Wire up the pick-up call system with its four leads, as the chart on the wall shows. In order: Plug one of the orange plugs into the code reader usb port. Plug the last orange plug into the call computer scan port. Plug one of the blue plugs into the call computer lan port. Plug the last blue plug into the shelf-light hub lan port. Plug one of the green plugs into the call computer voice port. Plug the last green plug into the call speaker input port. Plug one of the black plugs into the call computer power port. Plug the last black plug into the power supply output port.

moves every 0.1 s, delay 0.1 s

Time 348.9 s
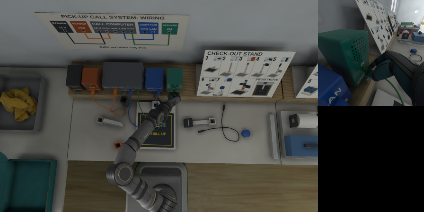C577 R524795333494570571600500509000t513533603i514550606m506538552e465735232

Rt500509497i500490497
R500500501t500501499i496499499m500499501
R500500502t500500499i497501500
R501499501t500500499i499502499
R501494496t500499499i499502499
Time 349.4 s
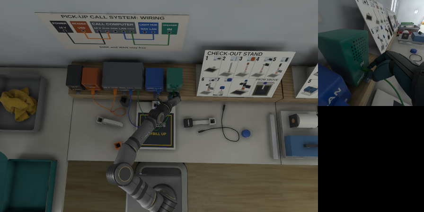C577 R524795333494570571600500509001t513531604i514551606m506538553e465735232

R500485488t500499500i499503500
R504482479499496500500t500492500i499506500m500499503
R510485471498488500500t500492501i500504500m500499505
R517492467498481500500i500502500m499500506
R522497466497477500500m499500505
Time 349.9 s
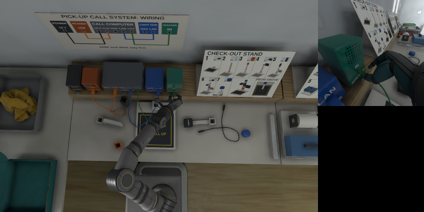C577 R525790327489571569599500516011t513524604i513557605m506537556e468728227

R524500469497476500500m500500504
R526499472498476500500
R527497477499476500500m500500502e579475478
R529496482500477499500
R530499486499478499500
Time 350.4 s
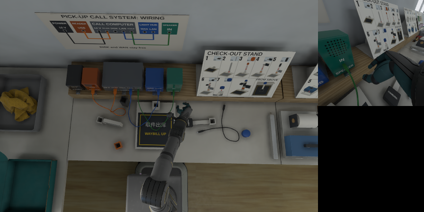C577 R535790314468573560589500546012t513522604i513557605m505536562e501707219

R532506488498477499500
R533513489498476499500
R534518486497475499500
R533520483497475499500
R532519481497475499500
